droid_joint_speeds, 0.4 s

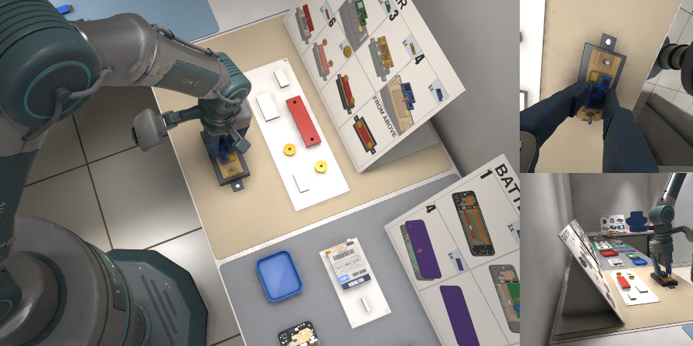R joints -14 37 114 5 37 -73, 473 127 44, -15 1 -99, -98 11 15, 28. Torso joints 193. Camera 380 -287 1033, 14 30 -94, 88 -47 -2

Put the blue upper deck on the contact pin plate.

[0.00, 0.01, 0.00, 0.00, 0.00, 0.00, 0.71, 0.000]
